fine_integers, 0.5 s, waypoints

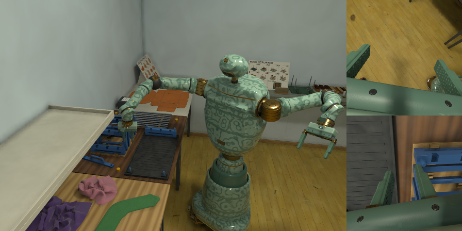R 581 -392 133, -6 -10 -99, 75 -66 3, 36. L 243 526 343, 63 0 -78, -18 -97 -15, 110. Base. Camera 1374 756 1004, -64 -62 -46, -70 71 2
58097,-39224,13255,27967,12578,-1426,3576,24291,52589,34280,-28661,3389,-10195,11000,0,0,0

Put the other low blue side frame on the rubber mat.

60146,-43327,10720,29334,9699,-1998,3576,24317,52613,34255,-28667,3388,-10190,11000,0,-1,-1
